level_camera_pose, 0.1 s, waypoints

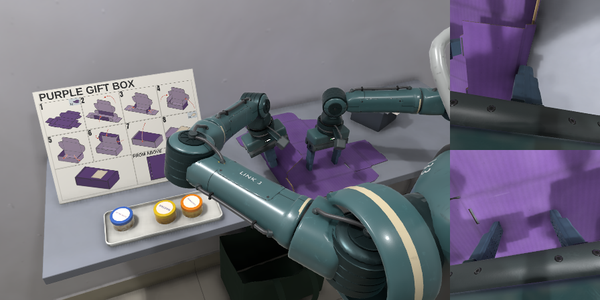R 279 714 836, 0 100 0, -94 0 -33, 75. L 123 667 787, 29 95 11, -90 31 -32, 0. Base. Camera 1569, -1 62 78, 100 1 0
R570679459500600500406500467075 L531667447529595511410531468000 B500500500

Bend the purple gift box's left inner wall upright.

R570681459500600500406500466075 L531648447520598508408522467000 B500500501
